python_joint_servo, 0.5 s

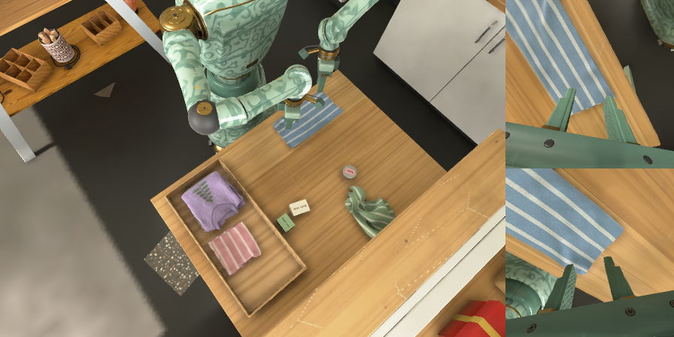R joints 106 25 -95 111 -129 108 2, 473 -79 82, 4 -7 -100, 76 -65 7, 39. L joints 133 36 -128 136 -123 60 -48, 428 115 76, 22 -19 -96, -68 67 -29, 40. Torso joints 180. Base. Camera 813 -491 1011, -28 20 -94, 61 79 -1
right.servo_j([1.856, 0.443, -1.658, 1.942, -2.251, 1.886, 0.034])
right.gripper.move(0.039)
left.servo_j([2.314, 0.632, -2.226, 2.379, -2.151, 1.043, -0.833])
left.gripper.move(0.040)
torso.move(0.180)
base.move(0.000, 0.000, 0.000)

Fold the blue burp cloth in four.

right.servo_j([1.773, 0.416, -1.538, 1.752, -2.205, 1.906, 0.166])
left.servo_j([2.368, 0.477, -2.236, 2.338, -2.065, 1.024, -1.057])
torso.move(0.178)
